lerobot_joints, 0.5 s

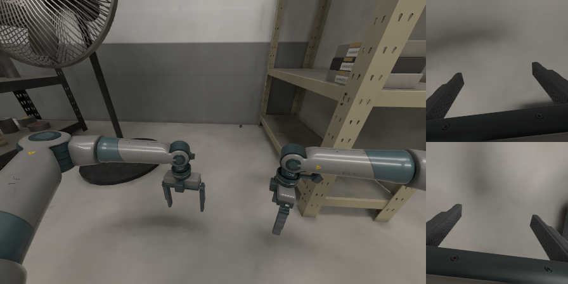R joints 97 38 -102 114 -89 81 -5, 546 -168 261, 0 0 -100, -98 17 0, 128. L joints 94 41 -102 114 89 -80 72, 547 189 241, 0 0 -100, -1 -100 0, 128. Torso joints 27. Base. Head 9 29. Camera 144 13 779, 87 13 -48, 15 -99 0
{"right_j1.pos": 96.6, "right_j2.pos": 38.1, "right_j3.pos": -102.2, "right_j4.pos": 113.5, "right_j5.pos": -88.6, "right_j6.pos": 80.6, "right_j7.pos": -5.3, "right_grip.pos": 100, "left_j1.pos": 93.9, "left_j2.pos": 40.9, "left_j3.pos": -101.8, "left_j4.pos": 113.7, "left_j5.pos": 88.8, "left_j6.pos": -80.3, "left_j7.pos": 72.3, "left_grip.pos": 100, "t1.pos": 27.2, "forward.pos": 0.0, "left.pos": 0.0, "turn_left.pos": 0.0, "pan.pos": 8.6, "tilt.pos": 28.7}

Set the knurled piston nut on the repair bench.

{"right_j1.pos": 96.7, "right_j2.pos": 38.1, "right_j3.pos": -102.2, "right_j4.pos": 113.6, "right_j5.pos": -88.6, "right_j6.pos": 80.6, "right_j7.pos": -5.3, "right_grip.pos": 100, "left_j1.pos": 94.0, "left_j2.pos": 40.9, "left_j3.pos": -101.8, "left_j4.pos": 113.8, "left_j5.pos": 88.8, "left_j6.pos": -80.3, "left_j7.pos": 72.4, "left_grip.pos": 100, "t1.pos": 27.2, "forward.pos": 81.8, "left.pos": -4.4, "turn_left.pos": 0.2, "pan.pos": 8.7, "tilt.pos": 28.7}
